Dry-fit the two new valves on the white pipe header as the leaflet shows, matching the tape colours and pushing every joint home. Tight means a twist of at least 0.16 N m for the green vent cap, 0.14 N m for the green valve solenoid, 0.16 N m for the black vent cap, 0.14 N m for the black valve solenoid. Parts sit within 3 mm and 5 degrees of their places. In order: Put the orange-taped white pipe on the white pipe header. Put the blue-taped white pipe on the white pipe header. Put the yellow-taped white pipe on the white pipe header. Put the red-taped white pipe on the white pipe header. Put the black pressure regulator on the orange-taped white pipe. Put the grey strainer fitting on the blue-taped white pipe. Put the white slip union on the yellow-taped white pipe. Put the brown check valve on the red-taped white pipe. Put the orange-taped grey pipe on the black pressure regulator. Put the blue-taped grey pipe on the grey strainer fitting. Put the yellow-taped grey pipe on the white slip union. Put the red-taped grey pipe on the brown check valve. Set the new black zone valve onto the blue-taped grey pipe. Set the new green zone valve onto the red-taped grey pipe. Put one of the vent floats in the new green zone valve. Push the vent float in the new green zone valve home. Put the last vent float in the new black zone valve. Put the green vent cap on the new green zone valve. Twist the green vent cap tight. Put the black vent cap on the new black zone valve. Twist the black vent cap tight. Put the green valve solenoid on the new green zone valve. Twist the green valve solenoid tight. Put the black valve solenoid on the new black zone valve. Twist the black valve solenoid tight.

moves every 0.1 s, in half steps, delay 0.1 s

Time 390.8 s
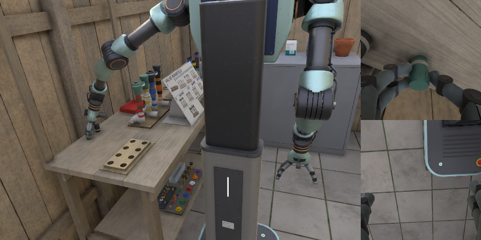C526 R609692481500600500407500536126t500425646i512574647m488574647e588579427 L358659558460591493516500401022t500519646i512480647m488480647e424551522

Lt500476488i500518493m500519493
Lt500465478i500526487m500528487
Lt500466479i500527487m500528487
hold
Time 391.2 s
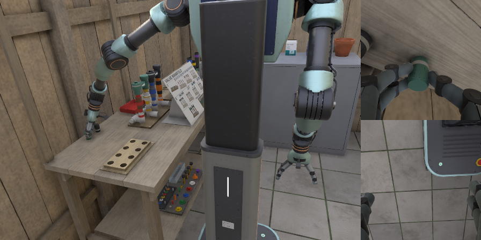C526 R609692481500600500407500536126t500425646i512574647m488574647e588579427 L358659558460591493516500401018t500516644i512482646m488481647e424551522

Lt500468481m500529486
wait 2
L500478500
L502460504499500502500
L509454517495498514500
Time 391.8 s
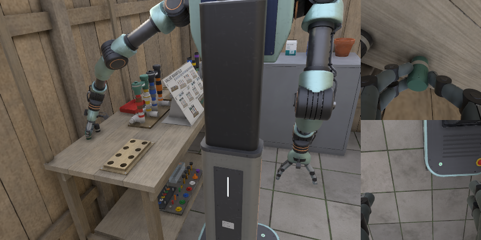C526 R609692481500600500407500536126t500425646i512574647m488574647e588579427 L358658558460591493516500401018t500516644i512482646m488481646e423549522

L517456533493492530500
L525456534490496540500
L536456512492512544500
L547460488492526544500
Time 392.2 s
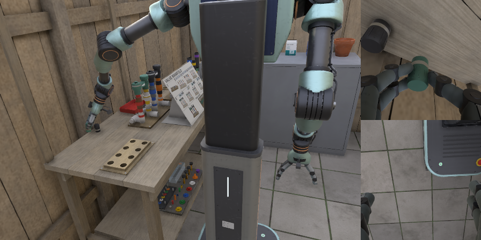C526 R609692481500600500407500536126t500425646i512574647m488574647e588579427 L360648563444582488519498402017t500516644i512482646m488481646e420542524

L553468473493534542500
L551486463499542534500
L550502455502552527500
L544508458501552521500
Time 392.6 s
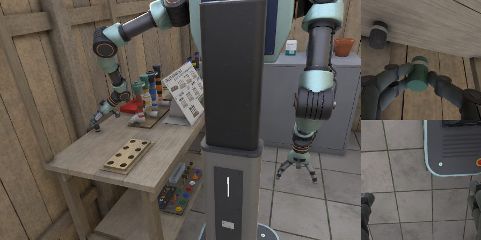C526 R609692481500600500407500536126t500425646i512574647m488574647e588579427 L370642559421562502495497400017t500516644i512482646m488481646e418537518

L537508465502544514500
L524504478501530508500
L512500491
hold
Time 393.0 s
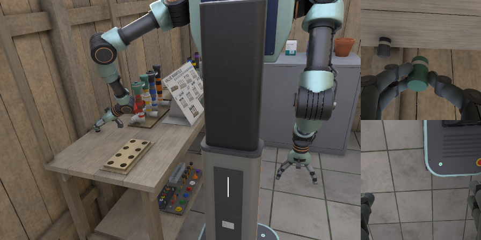C526 R609692481500600500407500536126t500425646i512574647m488574647e588579427 L377644552420553528466497406017t500516644i512482646m488481646e419541503

hold
hold
B497497504
B490488516
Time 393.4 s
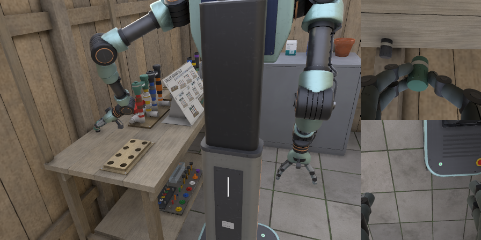C526 R608692481500600500407500536126t500425646i512574647m488574647e588579427 L377644552420553529464497407017t500516644i512482646m488481646e420541502

B480476533
B472464548
Lt500469482i500527487 B466457557
B465455559
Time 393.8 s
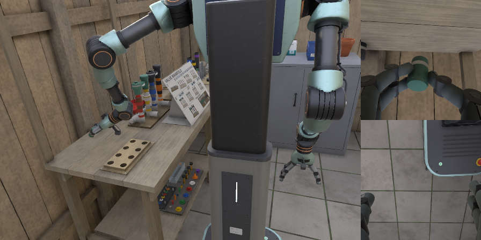C526 R613692478500600500404500528126t500425646i512574647m488574647e598579421 L376645529418553521473496404017t500516644i512482646m488481646e423541482

B467458556
B473465546
B483478531
L496504511500500500500 B494491513
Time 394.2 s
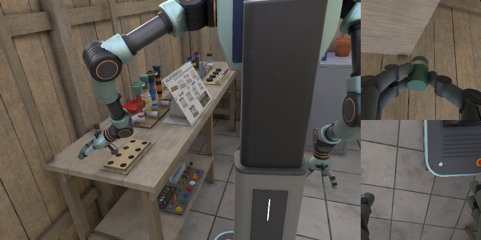C526 R625692468500600501401500513126t500425646i512574647m488574647e617579412 L383643480415552508488497401017t500516644i512482646m488481646e436541444

hold
L493506508
hold
hold
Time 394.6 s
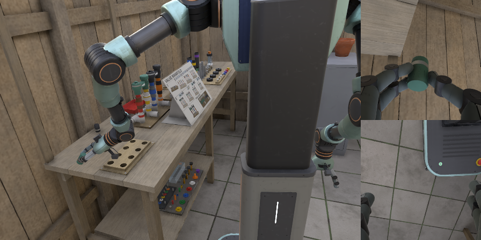C526 R626692469500600500401500510126t500425646i512574647m488574647e620579412 L384644476415552507490497401017t500516644i512482646m488481646e438541439

hold
hold
hold
hold
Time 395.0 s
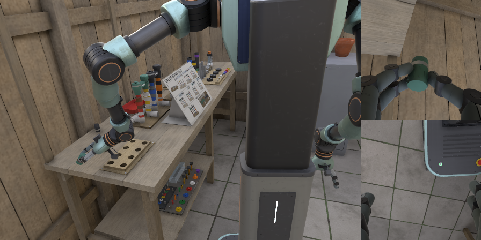C526 R626692468500600500401500510126t500425646i512574647m488574647e620579411 L384644475415552507490497400017t500516644i512482646m488481646e438541439

hold
hold
L508488514500494500500
L516482531500488497500t500469483m500530485
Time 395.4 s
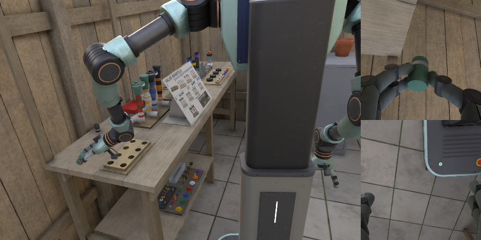C526 R626692469500600500401500510126t500425646i512574647m488574647e620579411 L383644476415552507490497401017t500516644i512482646m488481646e438541439

L526490563501480492500
L532502591502472489500
L530498608502468486500
L522486611503468485500
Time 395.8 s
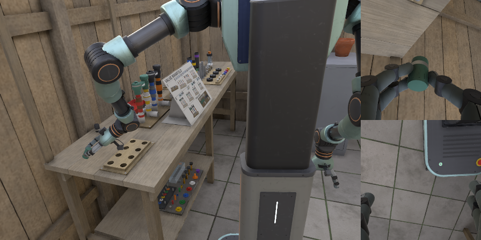C526 R626692469500600500401500510126t500425646i512574647m488574647e620579411 L388643487418556495504498400018t500516644i512482646m488481646e436544446

L511466610505472486500
L504454605506474485500
L498446602508476484500
L495442602508480484500
